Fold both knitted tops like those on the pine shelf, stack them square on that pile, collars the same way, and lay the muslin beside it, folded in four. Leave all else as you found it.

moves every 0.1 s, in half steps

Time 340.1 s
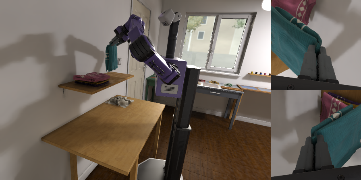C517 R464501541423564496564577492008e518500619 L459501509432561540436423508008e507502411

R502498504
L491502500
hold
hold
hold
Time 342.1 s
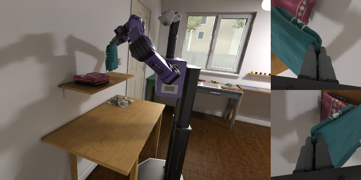C517 R463501542423564496564577492008e518500619 L459501509432561540436423508008e506502411

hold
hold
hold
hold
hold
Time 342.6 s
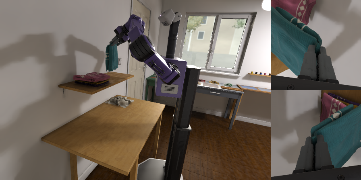C517 R463501542423564496564577492008e518500619 L459501509432561540436423508008e506502411

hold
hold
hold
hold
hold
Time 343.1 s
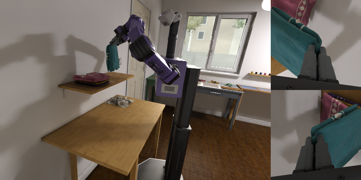C517 R463501542423564496564577492008e518500619 L459501509432561540436423508008e506502411

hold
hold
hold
R471498487501508502500 L460498491501508502500
R441498476502514504500 L420498479502514504500
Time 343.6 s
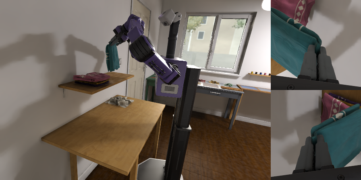C517 R461501541423563499563577490008e517499619 L456501509432561542437423510008e506503411

R418500465502520504500 L390498472502520504500
R411500464500520504500 L385500470502520504500e473544500
R414500471501520506500 L390500477500520504500
R423498485501520506500 L401500489501520506500
R430496499501520506500 L411496504501520506500
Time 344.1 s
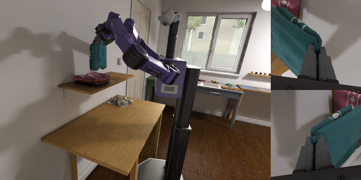C517 R442501535422562512559578481008e511496604 L431501504439559553441422519008e500511412

R435496508499518507500 L417498513501520506500
R434500515501512506500 L420500520503514505500e462514541
R432502521500506504500 L423502525e464512545
R432504525 L425502529
R434504529500500504500 L428504531502500504500
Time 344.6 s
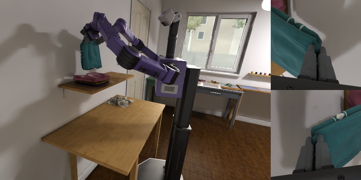C517 R426501539422560518556580477008e507498598 L413501509442557558444420523008e492514422

R436506530 L433506531
R436508530 L435508530500498504500
R435510526502500504500 L436510528500498504500
R433512527 L436510525e475508557
R431512528 L436512525502500504500
